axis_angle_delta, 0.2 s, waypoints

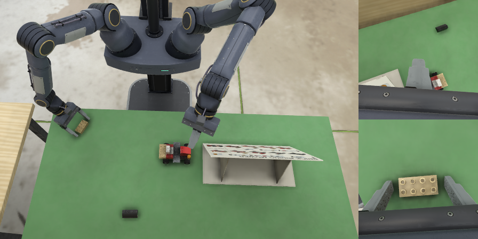R 421 -337 20, 21 47 -86, 91 -41 0, 89. L 623 174 353, 53 -25 -81, -42 -91 0, 0. Base. Camera 949 111 1214, -44 2 -90, -2 100 3

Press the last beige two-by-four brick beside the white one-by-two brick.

right position: 0.0 0.0 0.0; rotation: 0.26 0.96 0.02 0.1; gripper: 4.9
left position: 0.0 0.0 0.0
base: 0.0 0.0 0.0
